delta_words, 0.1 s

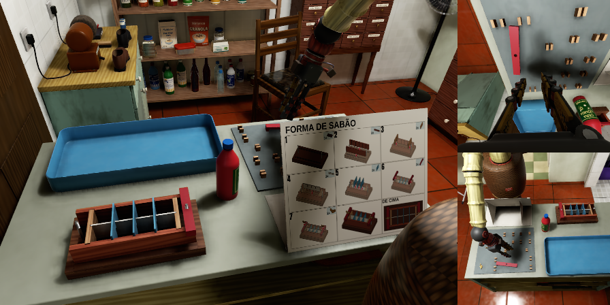R 199 557 962, -34 94 -7, 20 0 -98, 35. Base. Camera 678, 1 61 79, 100 -1 0

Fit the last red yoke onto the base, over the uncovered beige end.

R right 23 down 27 away 36 cw 6 tipleft 3 B500500500
